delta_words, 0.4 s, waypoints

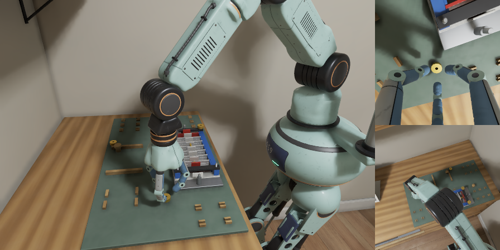R -47 442 480, 1 100 0, 75 -1 -66, 35, tips 0 -25 146, 22 12 146, -22 13 147. Base. Camera 1353, 1 47 88, 100 -2 0

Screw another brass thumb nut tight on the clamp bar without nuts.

R left 1 down 21 away 4 ccw 10t500500500i500500500m500501500
